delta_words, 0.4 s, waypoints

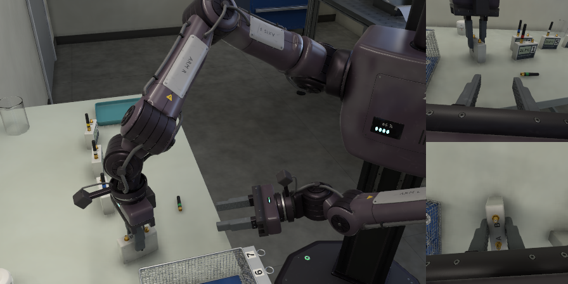R -151 646 600, 0 100 0, -53 0 85, 24. L 26 644 666, -98 21 -1, -1 0 100, 50. Camera 692, 1 56 83, 100 -1 0

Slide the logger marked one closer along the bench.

R right 0 tipaway 0 open 18 L away 1
